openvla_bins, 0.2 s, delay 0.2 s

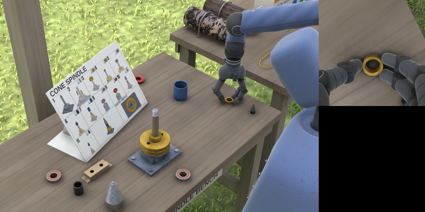R 296 -34 2087, 0 79 62, 99 -10 12, 30, tips 0 -27 176, 15 26 178, -15 25 178. Base. Camera 1297, 1 -78 -62

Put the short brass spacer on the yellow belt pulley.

128 128 128 128 128 128 20 128 140 124 128 123 126 128 118 125 128 128 128
